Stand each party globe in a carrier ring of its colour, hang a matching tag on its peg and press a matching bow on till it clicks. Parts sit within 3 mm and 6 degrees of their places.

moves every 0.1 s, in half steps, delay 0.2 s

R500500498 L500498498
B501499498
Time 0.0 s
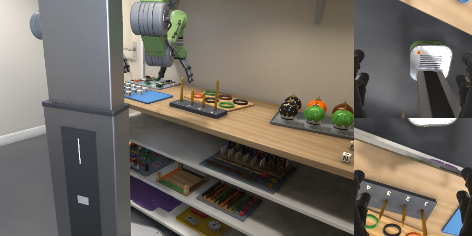C519 R502566592500600500405500531126t518426647i518574647m482574647r482426647e487530521 L421566635500600500595500469126t518574647i518426647m482426647r482574647e398530567

B503498493
R500498498 B505495485
B508493476
B511490468
B514488460
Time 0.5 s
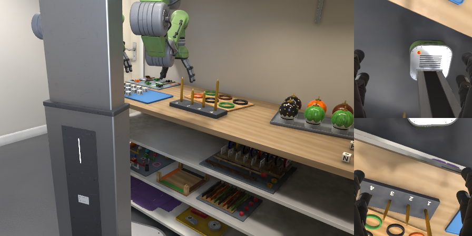C519 R506566590500600500406500534126t518426647i518574647m482574647r482426647e489530521 L425566636500600500594500466126t518574647i518426647m482426647r482574647e400530568

B517485454
B519483447
B521481441
L500500498 B522479434
B524477429
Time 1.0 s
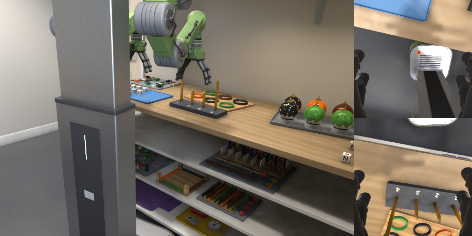C519 R523566585500600500411500546126t518426647i518574647m482574647r482426647e497530518 L450566641500600500589500454126t518574647i518426647m482426647r482574647e416530578

B525475425
B527474421
B528473418
B529473415
B529471413
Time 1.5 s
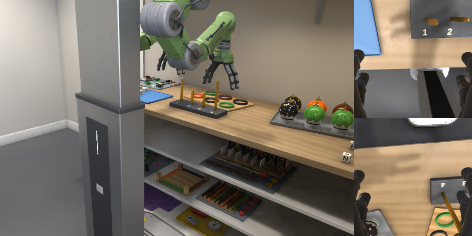C519 R555566565500600500428500570126t518426647i518574647m482574647r482426647e509530509 L501566640500600500572500430126t518574647i518426647m482426647r482574647e447530588

B530471412
B530471411
B529472412
B529471413
B529472416
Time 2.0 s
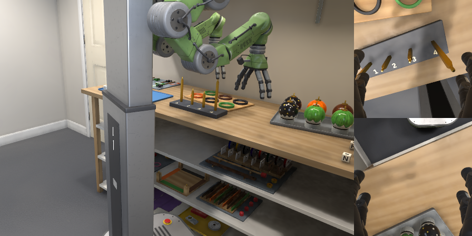C519 R582566534500600500453500588126t518426647i518574647m482574647r482426647e521530495 L554566622500600500547500411126t518574647i518426647m482426647r482574647e486530589

B528473419
B526475422
B525476425
B523478430
B522479436
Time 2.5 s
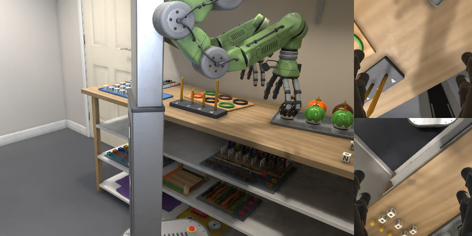C519 R598566498500600500481500598126t518426647i518574647m482574647r482426647e528530479 L597566591500600500519500402126t518574647i518426647m482426647r482574647e522530579

B520481442
B518483448
B516486455
B514488462
B511491470
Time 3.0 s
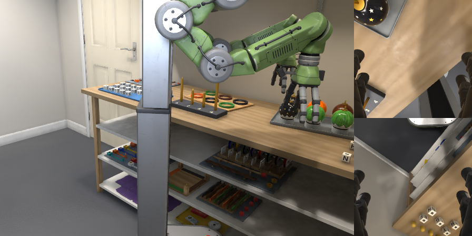C519 R602566470500600500503500600126t518426647i518574647m482574647r482426647e530530466 L621566561500600500497500400126t518574647i518426647m482426647r482574647e546530565

B508493478
B505496486
B502498493
hold
hold
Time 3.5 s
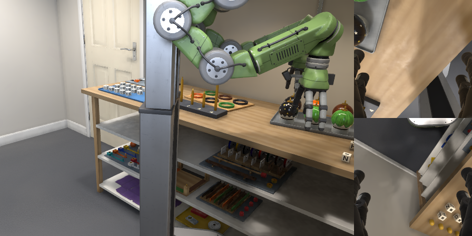C519 R602566459500600500511500599126t518426647i518574647m482574647r482426647e530530460 L629566548500600500489500401126t518574647i518426647m482426647r482574647e556530557

hold
hold
hold
hold
hold
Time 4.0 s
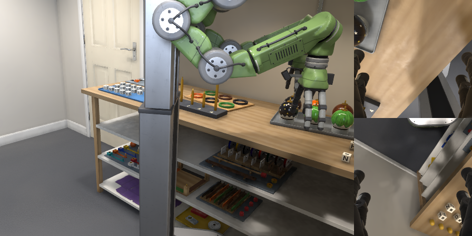C519 R602566459500600500511500599126t518426647i518574647m482574647r482426647e530530460 L628566548500600500489500401126t518574647i518426647m482426647r482574647e557530556

hold
L512502517500496500500t500498500i500502500m500502500r500498500
L529506533500494500500t500492500i500508500m500508500r500492500
L549510553500490500500t500488500i500512500m500512500r500488500
L563512567500486500500t500489500i500511500m500511500r500489500e555498512
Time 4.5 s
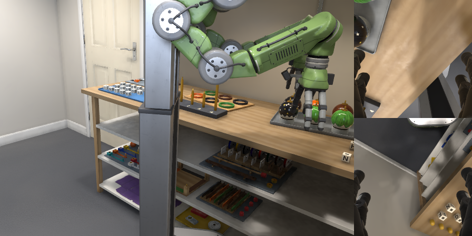C519 R602566459500600500511500599126t518426647i518574647m482574647r482426647e530530460 L630566550500600500490500400126t518572647i518428647m482428647r482572647e558530557

L572514578500484498500t500498501i500504501m500504501r500496501e563492517
L572514580500484498500t500488502i500522502m500522502r500478502e564486521
L572514580500484498500t500502499i500502499m500502499r500498499e564478525
L572514580502484498500t500501498e567478529
L572514578502482496500t500499499i500501499m500501499r500499499e569486531
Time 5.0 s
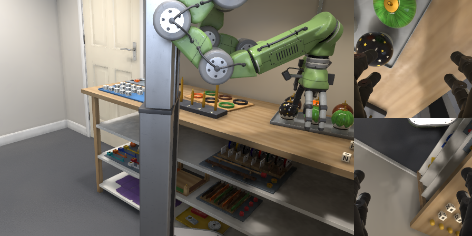C519 R602566459500600500511500599126t518426647i518574647m482574647r482426647e530530460 L646570566499600499501499400100t518559648i518443648m482443648r482557648e572528560

L574516578502482496500t500499499i500496499m500496499r500504499e573488536
Re502498500 L574514580500484496500e574486540
L572514580500484498500t500502500
L568514576500484498500r500502500
L563514567502486496500i500499500m500499500
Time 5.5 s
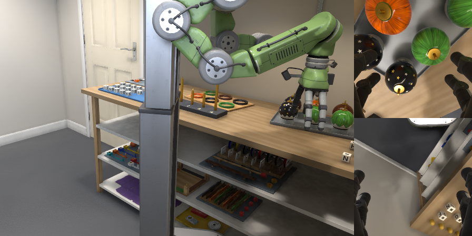C519 R602566459500600500511500599126t518426647i518574647m482574647r482426647e530530460 L667575588499600499518499402100t518559646i518442647m482442647r482558646e591523569

L547514551502490496500
L531510533502492496500
L514506516
hold
L498498498
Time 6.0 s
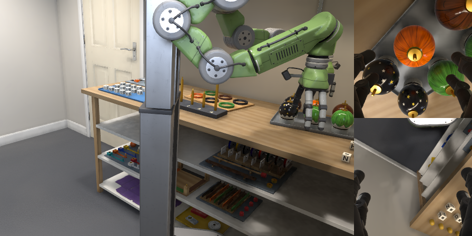C519 R602566459500600500511500599126t518426647i518574647m482574647r482426647e529530460 L680578602499600500528500404103t518560647i518441646m482441646r482559647e606518578

hold
L498500498
L498514498
L498530496
L499550492
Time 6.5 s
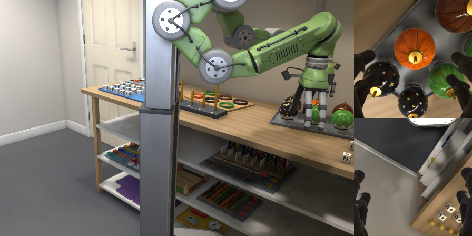C519 R602566459500600500511500599126t518426647i518574647m482574647r482426647e529530460 L680579602500600500528500404103t518560647i518441646m482441646r482559647e607518578

L499560492t500496500i500503500m500503500r500497500
L499566494t500491500i500509500m500509500r500491500
L500562498t500488500i500513500m500513500r500488500
L498550498t500491500i500513500m500513500r500488500
L498534500t500495500i500506500m500506500r500495500
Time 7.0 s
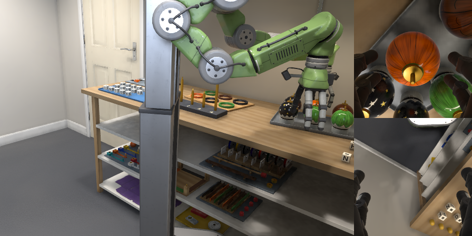C519 R602566459500600500511500599126t518426647i518574647m482574647r482426647e529530460 L681593601500600500528500404090t518553647i518447646m482447646r482553647e607523578

L496518500t500507500i500502500m500502500
Lt500502500i500509500m500509500r500490500
L496504498t500495501i500516500m500516500r500483500
Lt500490500i500520499m500520499r500479499
L496496498
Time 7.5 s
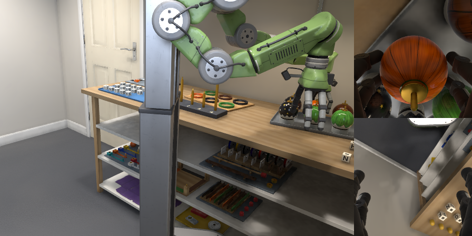C519 R602566459500600500511500599126t518426647i518574647m482574647r482426647e529530460 L681600601500600500528500404082t518552647i518453646m482453646r482549646e608525578

L496478498
L494454501500498500500i500517499m500517499
L487422509500494500500
L478402518498490500500
L467394529498484500500
L456400536498478500500
